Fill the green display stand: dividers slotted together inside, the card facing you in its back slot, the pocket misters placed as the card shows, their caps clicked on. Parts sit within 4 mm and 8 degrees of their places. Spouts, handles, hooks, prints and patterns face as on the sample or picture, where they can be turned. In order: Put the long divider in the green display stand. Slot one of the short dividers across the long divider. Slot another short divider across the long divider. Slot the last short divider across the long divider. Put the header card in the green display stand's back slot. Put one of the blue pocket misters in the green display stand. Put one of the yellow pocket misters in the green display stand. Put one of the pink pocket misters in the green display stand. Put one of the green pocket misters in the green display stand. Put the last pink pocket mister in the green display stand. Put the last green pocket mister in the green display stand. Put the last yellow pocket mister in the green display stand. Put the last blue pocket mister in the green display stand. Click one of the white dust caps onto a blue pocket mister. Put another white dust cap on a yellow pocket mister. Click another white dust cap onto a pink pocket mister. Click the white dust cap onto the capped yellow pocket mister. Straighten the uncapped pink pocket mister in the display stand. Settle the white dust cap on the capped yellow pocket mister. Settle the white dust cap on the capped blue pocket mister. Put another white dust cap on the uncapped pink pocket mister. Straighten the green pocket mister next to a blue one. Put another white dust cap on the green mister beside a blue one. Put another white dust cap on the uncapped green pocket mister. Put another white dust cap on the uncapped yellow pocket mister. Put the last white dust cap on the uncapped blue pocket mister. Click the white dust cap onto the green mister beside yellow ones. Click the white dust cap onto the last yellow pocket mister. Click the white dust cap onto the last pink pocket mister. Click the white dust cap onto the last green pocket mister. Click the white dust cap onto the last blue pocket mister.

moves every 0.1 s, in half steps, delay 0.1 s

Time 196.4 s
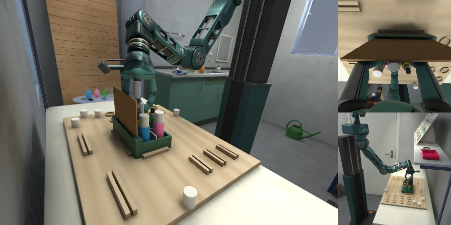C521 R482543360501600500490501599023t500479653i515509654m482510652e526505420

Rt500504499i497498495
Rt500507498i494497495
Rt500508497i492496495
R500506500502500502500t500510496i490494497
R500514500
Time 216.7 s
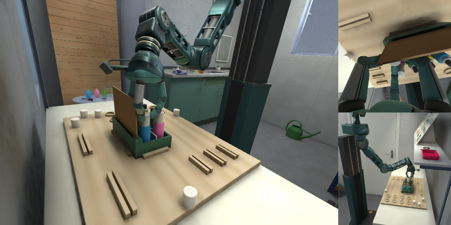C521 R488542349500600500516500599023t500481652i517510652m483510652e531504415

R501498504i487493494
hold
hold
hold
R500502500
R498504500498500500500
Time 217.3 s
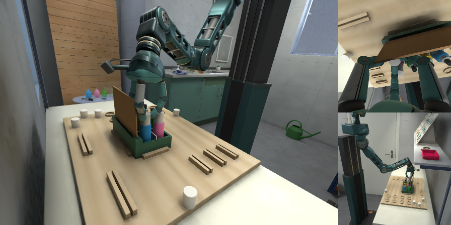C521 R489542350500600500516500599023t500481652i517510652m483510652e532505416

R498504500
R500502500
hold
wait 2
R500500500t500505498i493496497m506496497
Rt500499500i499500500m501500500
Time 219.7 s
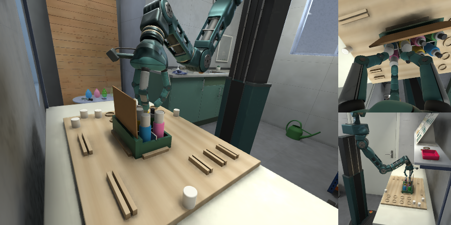C521 R491536357499600499514501599032t500475652i521512653m479512652e533507419

R533516592500492498500
R533520592500492498500
R533520590500490500500i501500500
R533520590500490500500
R533520592500490498500
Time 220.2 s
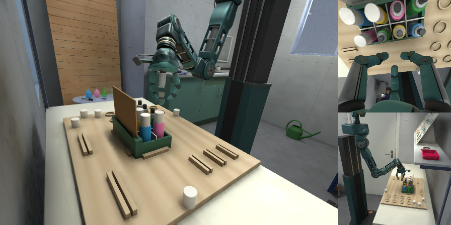C521 R501540384499600497505503600033t500475652i522512653m478512652e547518441

R533522592502490498500
R533522590502490500500
R533524590500492500500
R534528588500492500500
R531538582500492500500
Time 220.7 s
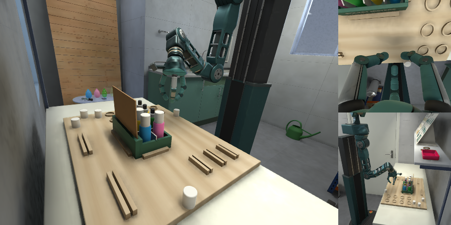C521 R510546409500600496496504600034t500475652i522513653m478512652e564521454

R528548576502492500500
R521552557502494500500
R511548531
R502532512
R498514502
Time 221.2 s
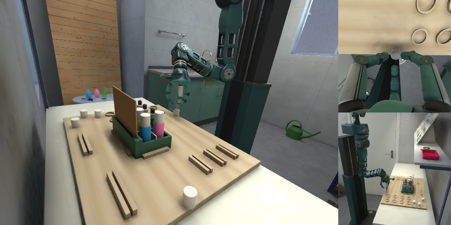C521 R516557424500600496491504600034t500475652i522513653m478512652e576520457

R500504500
hold
hold
R500508500t500498500i502501500m498501500
R500516500
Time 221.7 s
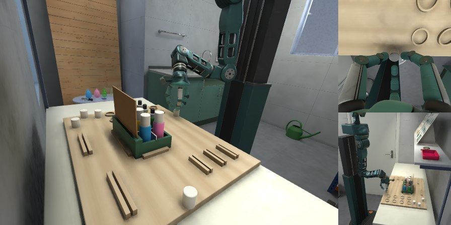C521 R516560425500600497491503600034t500475652i522513653m478512652e577520457

R500520500
R500518500
R500510500500498500500
hold
hold
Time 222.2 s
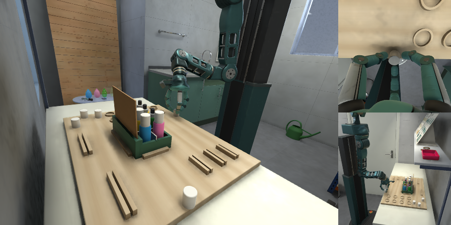C521 R516564425500600497491503600038t500473652i524514653m477513652e577520457

R498500500t500502500i497498500m502499500
R498502500t500504500i495497500m504498500
Rt500504500
Rt500504500i495497500m504498500
Rt500504500i495497500m504498500
Rt500504500i495497500m504498500
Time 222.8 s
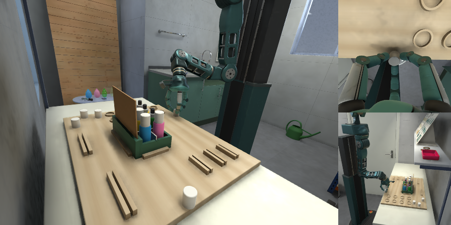C521 R516564425500600497490503599027t500478652i518511653m481511652e577520457

Rt500501500i499499499m501500500
R500498500t500505498i492496496m507496497
R500482498t500510495i486492492m513492493
R497462494t500514493i482489489m518490490
R487442482
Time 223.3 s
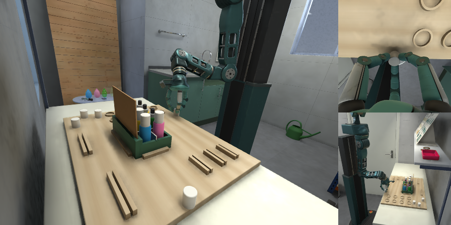C521 R516561424500600497490503599023t500480652i516509652m482510652e576520457

R474430466i483490491
R461434447
R453446435
R448456429
R446462426
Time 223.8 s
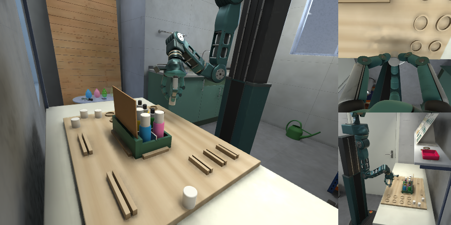C521 R506545412500600497490503599022t500480652i516509652m483510652e555521450

R445468424
R445472422
R443472424
R443472424
R443474424
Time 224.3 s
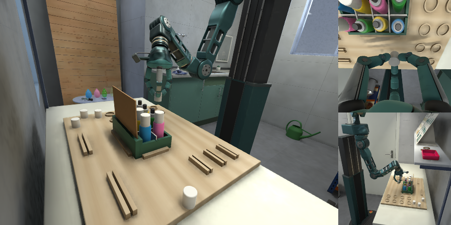C521 R491536391501600497490503599022t500480652i516509652m483510652e535514436

R445476424500500500500
R446484426
R451496433
R466512455
R484522478
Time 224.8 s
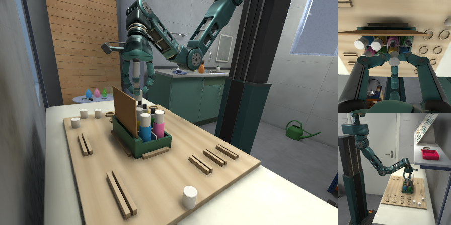C521 R478532372501600498490502600022t500480652i516509652m483510652e523505425

R495518495
hold
hold
R500500500
R498502500
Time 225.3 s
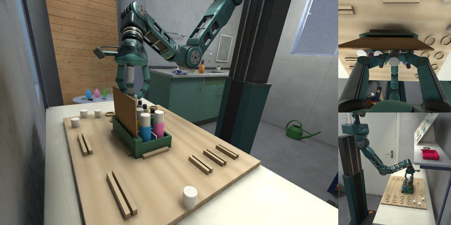C521 R476535369501600497490503599022t500480652i516509652m483510652e522504424

R498512500
R498524500500500498500
R498526500
R498524500
R500522500
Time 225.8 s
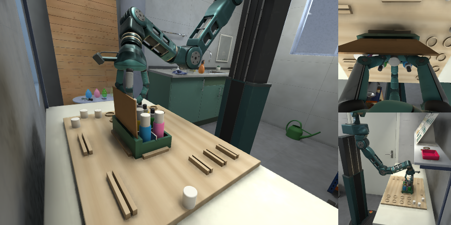C521 R475539369502600497490503599022t500480652i516509652m483510652e523505425

R500518500i484491491m517489490
R500510500
hold
Rm516489490
Rm516489490
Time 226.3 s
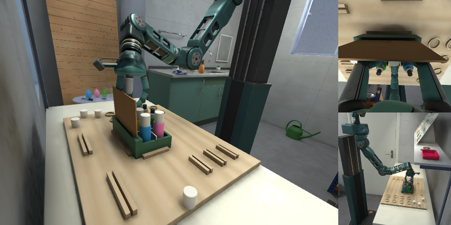C521 R475543369501600497490503599022t500480652i516509652m483510652e524505425

Rt500510496i488493494m512492494
Rt500503498i496498498m504497498
R500500500t500499500i501500500m499500500
Rt500499500
R500498500t500498500i501501500m499501500
R500484500t500498500i502501500m498501500
R500468500t500498500m498501500
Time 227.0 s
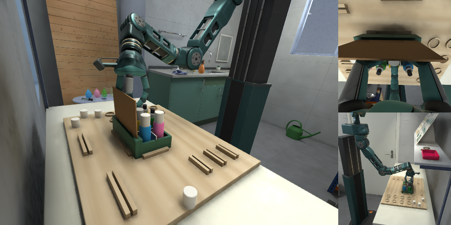C521 R475543369502600497490503599027t500477652i518510652m481511652e523505425

R498448500500496500500t500498500
R497436505502492502500t500499500i503502500
R491440509502492502500
R484456517502490500500t500499500m499501500
R476482526502490500500
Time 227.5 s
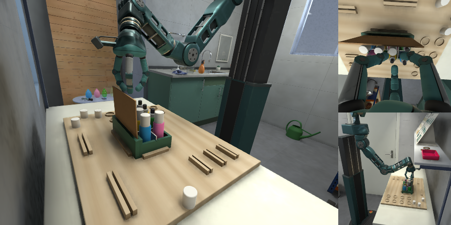C521 R474528371501600498485502599032t500476652i521512652m479512652e519502423

R471508533502490500500
R473534531502490500500
R481552521502490502500
R492552511500492502500
R496540503
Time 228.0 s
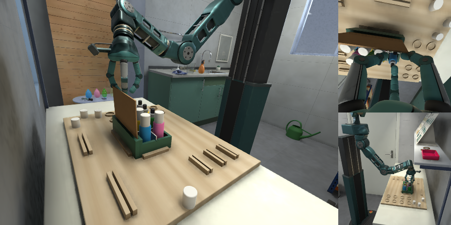C521 R467536378500600500475500597034t500475652i522512652m478513652e516501426

R500524500500498500500
hold
hold
hold
R500508500t500504500i496498500m504498500
R500518500
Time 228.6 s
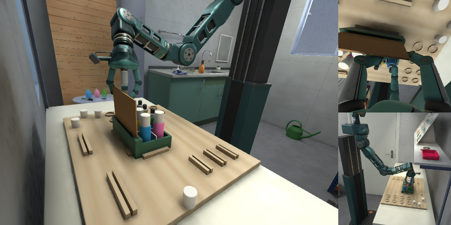C521 R467539378500600500474500597034t500475652i522512652m478513652e517502427

R500522500i496498500
R500518500t500501500i498499499
R500512500t500505498i493496497m507496497
Rt500500501i499499500m501500500
Rt500504498i494496497m506497497
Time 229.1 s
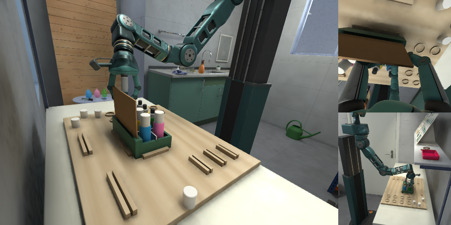C521 R467544378500600500474500597020t500481651i515509651m484509651e518503427

Rt500499502i502501502m498501502
Rt500502500i498499500m502499500
Rt500499501i502501502m498501502
R500502500t500504500i497498501m503499501
Rt500504500
Rt500504500i496498500m504498500
Rt500504500i495497500m505497500
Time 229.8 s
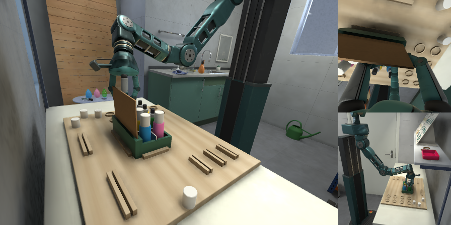C521 R467544378500600500474500597015t500484652i513507653m486508653e518503427

Rt500504500i497499500
R500496500t500502499i496498498m504498498
R502496502t500506496i491495494m509495494
R505496503t500510494i486492490m514492490
R509498503m513492492
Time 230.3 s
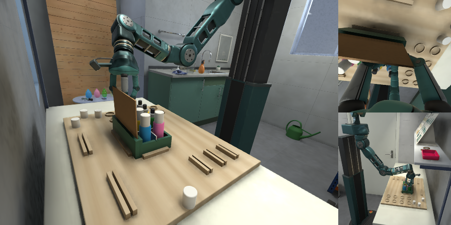C521 R467543378500600500474500597010t500486652i511506653m488507653e518503427

R507500503i487493492
Rm512493493
hold
hold
R498502500
R498504500498500498500
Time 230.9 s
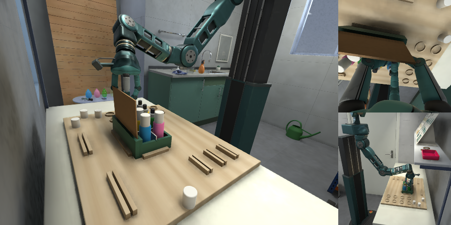C521 R468543379500600500474500597009t500486652i510506652m489506652e519504428

R498504500
R500502500500500500500
R500502500
hold
hold
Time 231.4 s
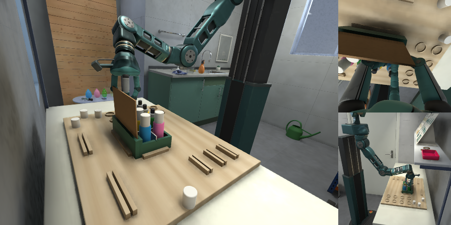C521 R468544379501600499474501597009t500486652i510506652m489506652e519503428

hold
Rt500505498i494496497m506496497
Rt500501500i499500500m501500500
Rt500499500i501500500m499500500
Rt500498500i501501500m499501500
Rt500498499i502501499m498501499
Rt500497499i502501499m498501499
Rt500491500i509505500m492505500
Rt500490501i511506501m490506501
Rt500492501
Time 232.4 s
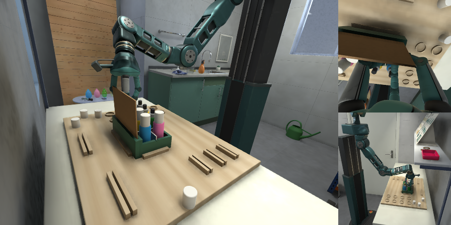C521 R468544379501600499474501597019t500481651i514508652m485509652e519503428

hold
hold
hold
hold
hold
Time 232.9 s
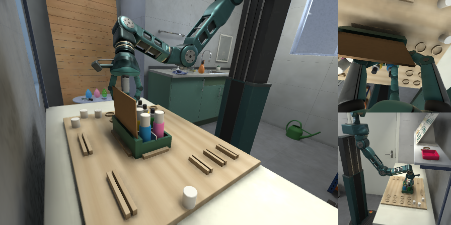C521 R468544379501600499474501597037t500473652i523513653m477513653e519503428

R500488500
R500470500
R500446500500502500500
R496422503500506502500
R489414510500508502500
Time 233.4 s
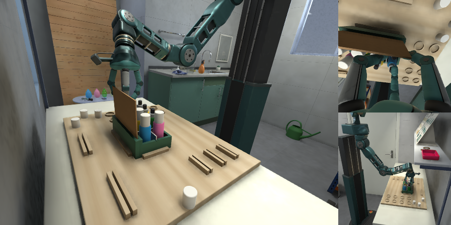C521 R468538379500600499475501597038t500473652i523514653m477514653e517502427

R478422516500508502500
R464454526500508500500
R447498537500508502500
R434530545500508502500
R427542550500510502500
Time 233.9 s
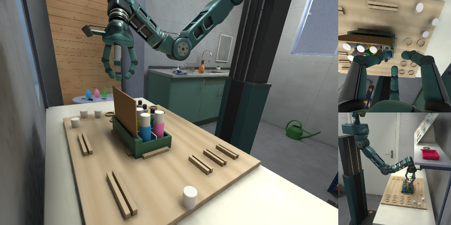C521 R460523384498600499482501598038t500473652i523514653m477514653e510497428

R424546555501512504500
R424550555501512506500
R429554550501512506500
R435560547501512504500
R447572537499510504500
